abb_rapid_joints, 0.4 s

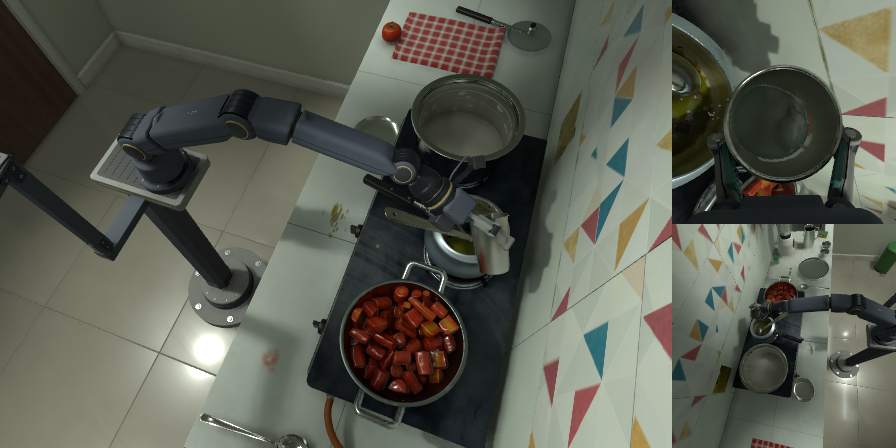R joints -3 56 -1 48 -26 20 -42, 880 4 301, 84 -11 -52, 46 -36 81, 64. Camera 767 -422 1093, -20 41 -89, 94 35 -6
MoveAbsJ [-3.4,56.1,-1.0,48.2,-25.6,19.7,-42.0], vmax, fine, tool0;
g_MoveTo 64.5;

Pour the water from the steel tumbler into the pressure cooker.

MoveAbsJ [-3.9,56.2,-1.7,49.8,-29.3,16.6,-46.8], vmax, fine, tool0;
g_MoveTo 54.9;
